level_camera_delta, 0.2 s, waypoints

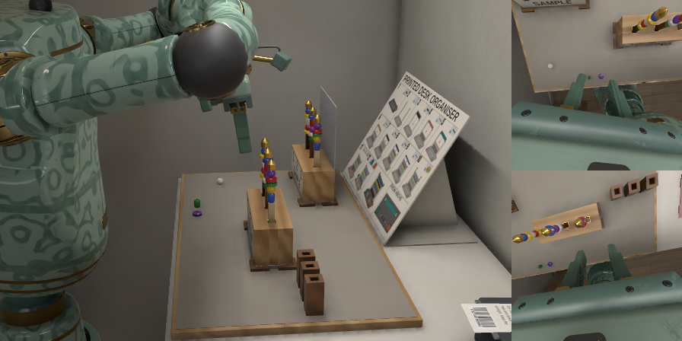R -23 353 1128, 14 99 4, 6 3 -100, 36. L -100 354 1401, 25 97 -5, -22 0 -98, 36. Camera 1412, 0 34 94, 100 1 0

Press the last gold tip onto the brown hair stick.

R478501455499484495500 L500500500500500500500
